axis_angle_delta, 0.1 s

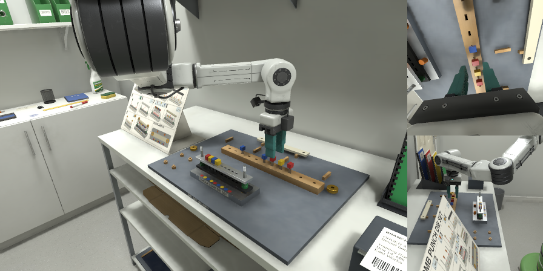R 752 50 87, 0 0 -100, 100 -1 0, 34. Base. Camera 169 -333 443, 58 71 -40, 75 -66 -7

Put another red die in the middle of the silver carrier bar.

position: 0.0 0.0 -0.9; rotation: -0.35 -0.89 -0.30 0.1
base: 0.0 0.0 0.0
